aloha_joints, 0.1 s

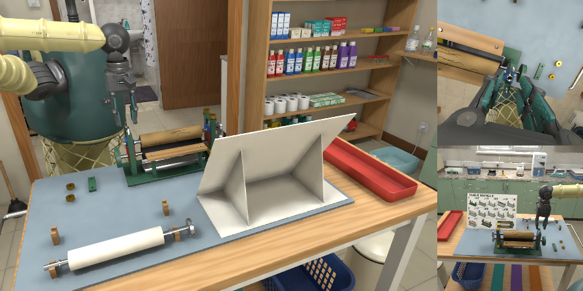R joints 134 49 61 116 -63 -84 88, 623 -206 1080, 1 0 -100, -49 -87 0, 36. Torso joints 555. Base. Camera 1389 -724 1439, -54 70 -46, 79 61 0
[2.343, 0.862, 1.063, 2.033, -1.100, -1.472, 1.527, 0.32, 0.555, 0.000, 0.000, 0.000]

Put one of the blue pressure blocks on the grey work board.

[2.338, 0.864, 1.058, 2.038, -1.108, -1.461, 1.529, 0.32, 0.555, 0.000, 0.000, 0.000]
